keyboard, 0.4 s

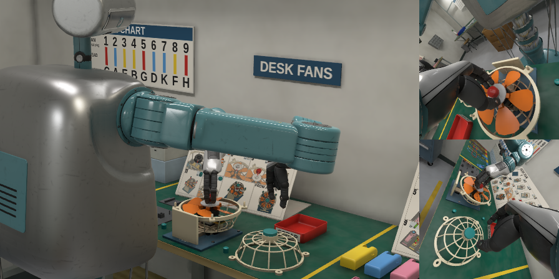R 177 511 1495, 1 100 0, -32 0 95, 31, tips 15 15 124, 15 79 126, 6 44 74. L 7 565 1673, 0 100 -2, -2 2 100, 35, tips 15 -21 124, 24 -72 126, 6 -72 125. Base. Camera 1478, 0 23 97, 100 -1 0

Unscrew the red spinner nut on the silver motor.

R> x1 L> x10 thumb 0 -5 0 index 0 6 0 middle 0 5 0
